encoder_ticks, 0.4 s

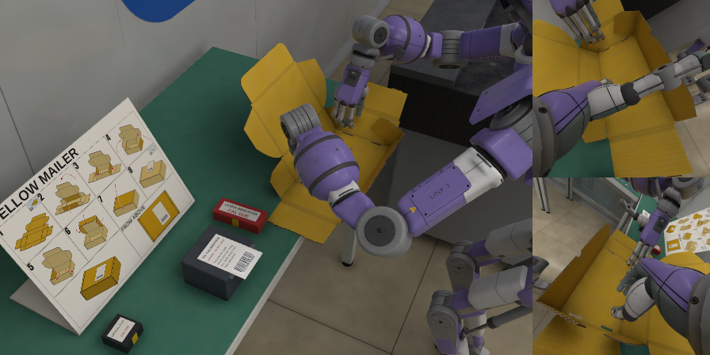R joints 79 25 -48 104 69 -92 -23, 462 -27 904, -3 -17 -99, 12 98 -17, 31, tips 15 24 124, 21 70 126, 4 70 125, -12 70 121. L joints 66 42 -33 100 70 -97 -40, 471 213 856, -10 30 -95, -20 93 31, 96, tips 122 -1 31, 26 -143 97, 5 -153 103, -18 -145 98. Torso joints 406. Base. Camera 89 1122 1821, 35 -63 -69, -88 -48 -1
2942,2337,1507,3235,2836,1000,1791,31,15,24,124,21,70,126,4,70,125,-12,70,121,2802,2521,1674,3188,2841,947,1591,96,122,-1,31,26,-143,97,5,-153,103,-18,-145,98,406,0,0,2048

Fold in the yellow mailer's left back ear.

2890,2290,1450,3162,2752,1086,1753,32,15,24,124,21,70,126,5,70,125,-13,71,121,2678,2661,1806,3157,2942,1035,1505,96,122,-1,31,27,-144,96,5,-153,102,-18,-145,97,407,0,0,2048
